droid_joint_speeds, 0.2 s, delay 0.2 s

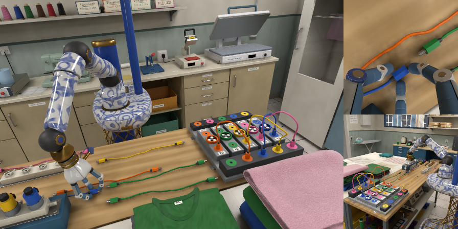R joints 16 52 -6 83 23 52 -64, 569 -124 20, 0 24 -97, 88 46 11, 30, tips 0 -23 147, 20 12 147, -20 11 147. Torso joints 584. Base. Camera 1168 50 612, -85 21 -48, 28 96 -7

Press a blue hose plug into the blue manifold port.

[0.01, 0.01, 0.00, -0.02, 0.00, 0.01, -0.01, 0.86, 0.000, 0.012, 0.000, 0.021, 0.015, 0.001, 0.010, -0.005, 0.001, -0.001, 0.000, 0.000, 0.00]
